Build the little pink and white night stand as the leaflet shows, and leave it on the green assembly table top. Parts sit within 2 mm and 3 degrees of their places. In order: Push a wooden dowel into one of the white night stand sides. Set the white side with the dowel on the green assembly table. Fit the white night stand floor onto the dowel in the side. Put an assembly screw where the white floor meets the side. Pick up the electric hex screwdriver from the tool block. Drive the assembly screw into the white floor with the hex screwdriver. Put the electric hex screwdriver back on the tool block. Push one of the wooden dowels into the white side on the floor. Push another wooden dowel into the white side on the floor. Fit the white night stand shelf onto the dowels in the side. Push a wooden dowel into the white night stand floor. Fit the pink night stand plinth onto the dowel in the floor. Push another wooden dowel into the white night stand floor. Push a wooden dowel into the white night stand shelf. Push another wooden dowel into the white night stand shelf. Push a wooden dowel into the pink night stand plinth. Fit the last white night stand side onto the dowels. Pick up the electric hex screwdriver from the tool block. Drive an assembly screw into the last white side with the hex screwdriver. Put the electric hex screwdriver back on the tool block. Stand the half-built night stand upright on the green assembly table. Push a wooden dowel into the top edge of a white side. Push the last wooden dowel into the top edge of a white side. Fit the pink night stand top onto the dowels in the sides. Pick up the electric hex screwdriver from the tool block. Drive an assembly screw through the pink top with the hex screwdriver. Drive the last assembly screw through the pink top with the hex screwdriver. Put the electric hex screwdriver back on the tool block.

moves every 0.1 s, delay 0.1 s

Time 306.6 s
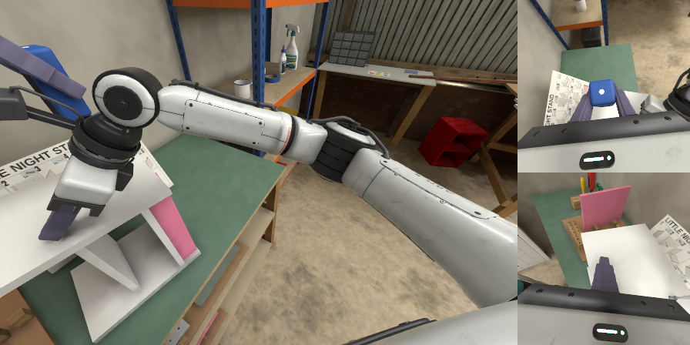C543 R415566291434569471460500592000e530544316 L416528338525582551589500455042e375523254 E485543

L500509501
hold
hold
L501509502
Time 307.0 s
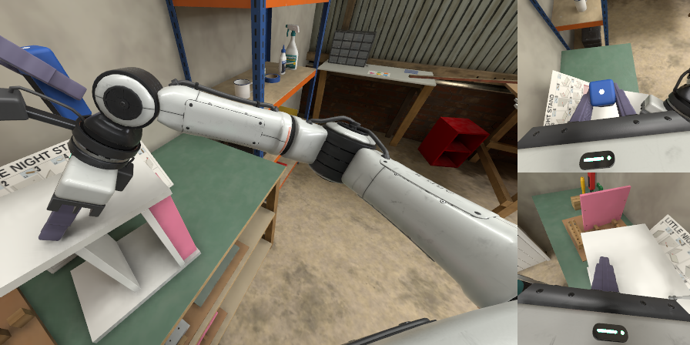C543 R415566291434569471460500592000e530544316 L416528338525582551589500455042e375523254 E485543

hold
L501509501
hold
L500509501
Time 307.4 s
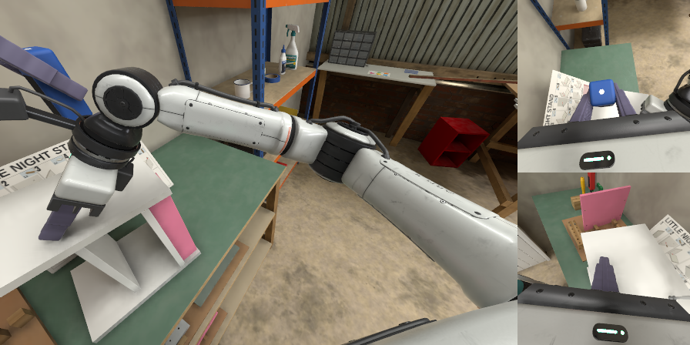C544 R415566291434569471460500592000e530544316 L416528338525582551590500456042e375524254 E485543

hold
hold
hold
L501508501
